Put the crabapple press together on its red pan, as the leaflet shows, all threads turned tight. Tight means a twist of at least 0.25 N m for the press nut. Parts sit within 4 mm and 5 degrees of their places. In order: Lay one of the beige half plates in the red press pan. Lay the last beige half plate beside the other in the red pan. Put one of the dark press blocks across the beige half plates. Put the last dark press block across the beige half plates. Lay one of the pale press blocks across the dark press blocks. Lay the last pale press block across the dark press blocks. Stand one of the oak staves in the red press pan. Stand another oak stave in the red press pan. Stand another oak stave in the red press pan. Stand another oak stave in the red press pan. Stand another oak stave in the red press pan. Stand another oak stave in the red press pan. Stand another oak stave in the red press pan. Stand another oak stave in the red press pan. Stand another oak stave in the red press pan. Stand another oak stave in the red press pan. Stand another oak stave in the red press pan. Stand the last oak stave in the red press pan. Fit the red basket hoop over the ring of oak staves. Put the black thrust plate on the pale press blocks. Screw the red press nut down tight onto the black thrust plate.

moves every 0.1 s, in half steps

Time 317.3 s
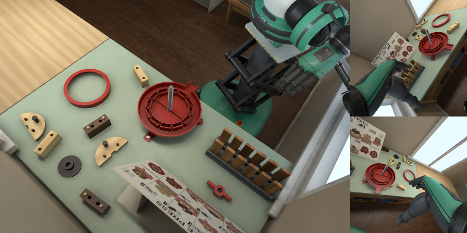C560 R541619433500600499410500456096t515488623i521606624m504606625r487607622l472604602e546598524 L601643365501600501590499544096t515512623i521394624m504394625r487393622l472396602e670663360

hold
hold
L497500502
L492500503503502501500
L487500501504502502500e489502498
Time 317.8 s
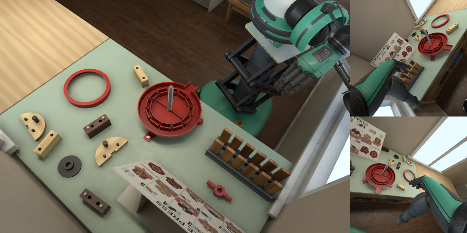C560 R541619433500600499410500456096t515488623i521606624m504606625r487607622l472604602e546598524 L600643365501600502590499544096t515512623i521394624m504394625r487393622l472396602e670662360

L482502502504502502500e483506496
L476502503505504504500e483504496
L471502507508506505500e485506495
L468502509508506505500e478500495
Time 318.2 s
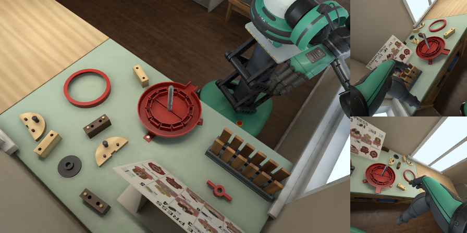C560 R541619433501600499410500456096t515488623i521606624m504606625r487607622l472604602e546598524 L594644366498600506591499541096t515512623i521394624m504394625r487393622l472396602e666663359

L462502510508506505500e475500495
L455502512508508505500e472500494
L453502516509508504500e467498493
L448500519509508504500e467496493
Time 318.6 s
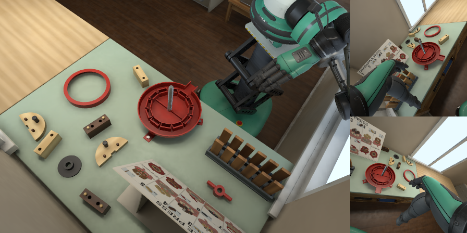C560 R541619433500600499410500456096t515488623i521606624m504606625r487607622l472604602e546598524 L584645369497599513593499536096t515512623i521394624m504394625r487393622l472396602e661663358

L446500523508508505500e465492494
L443498527505508504500e462490493
L442498528507508503500e461484494
L440498529506508501500e463480495
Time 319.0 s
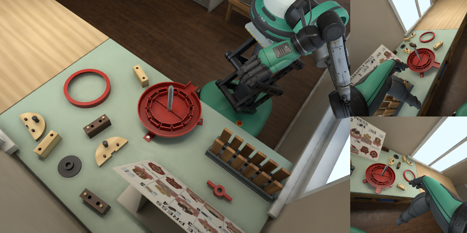C560 R541619433500600499410500456096t515488623i521606624m504606625r487607622l472604602e546598524 L572645375496598518595499530096t515512623i521394624m504394625r487393622l472396602e652660356

L441500530503508501500e466474495
L442500532500506500500e469472496
L446500530500504500500e470468498
L447502529497504499500e476464499
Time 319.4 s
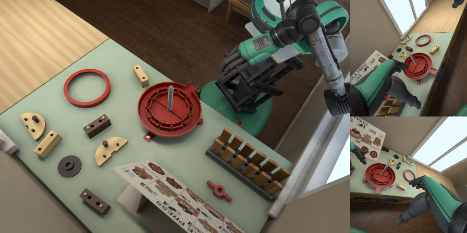C560 R541619433500600499410500456096t515488623i521606624m504606625r487607622l472604602e546598524 L561645381497598518597498526096t515512623i521394624m504394625r487393622l472396602e644653355

L451504527e475460502
L455502522494500499500e478460502
L459504517494500499500e483458504
L463504512494498499500e484458505
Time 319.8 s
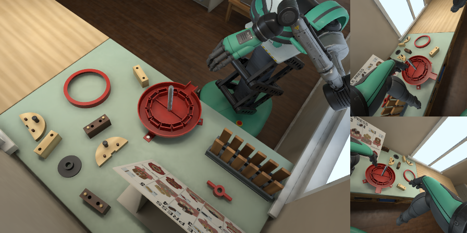C560 R541619433500600499410500456096t515488623i521606624m504606625r487607622l472604602e546598524 L549646385499599515597497525096t515512623i521394624m504394625r487393622l472396602e639645356

L468504506492496498500e489462505
L471504499490494499500e490460506
Re502498499 L473502496490494499500e495460508
L479500492492494498500e498462508
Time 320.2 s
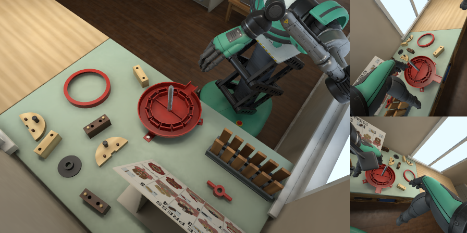C560 R541619433501600499410500456096t515488623i521606624m504606625r487607622l472604602e546598524 L543647385501600508596497529096t515512623i521394624m504394625r487393622l472396602e637636357

L484502489493494500500e500470507
L485500488493492500500e504470507
L489500486493492500500e502476506
L491498487494494502500e502478506
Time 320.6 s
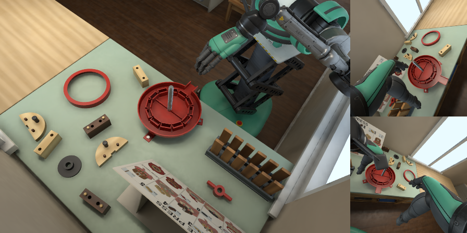C560 R541619433501600499410500456096t515488623i521606624m504606625r487607622l472604602e546598524 L540647381501600503594498535096t515512623i521394624m504394625r487393622l472396602e637629359

L495500489496496500500e503482505
L497498492496498500500e502488503
L497500495e503496501
L499500498500498500500
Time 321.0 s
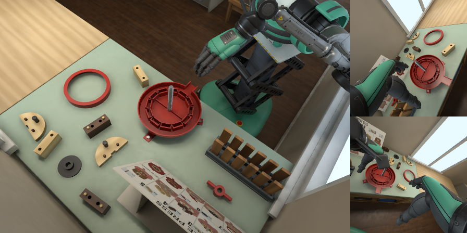C560 R541619433500600499410500456096t515488623i521606624m504606625r487607622l472604602e546598524 L539647380500600500593500536096t515512623i521394624m504394625r487393622l472396602e637627360

L500498500500498500500
hold
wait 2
B501499503
B503495510
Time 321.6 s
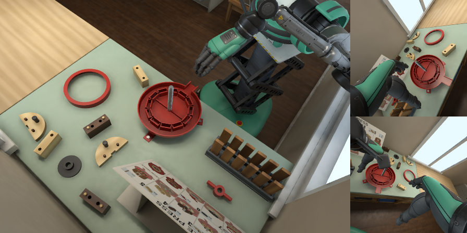C560 R541619433500600499410500456096t515488623i521606624m504606625r487607622l472604602e546598524 L540647379500600500593500537096t515512623i521394624m504394625r487393622l472396602e637626360

B507491520
B511486530
B514482540
B517478548
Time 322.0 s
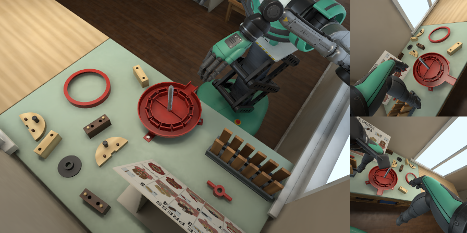C560 R540619428500600499415500448096t515488623i521606624m504606625r487607622l472604602e537598519 L543647375500600500589500545096t515512623i521394624m504394625r487393622l472396602e642626363

B521475556
L500500500 B523473563
B525470569
B527468574
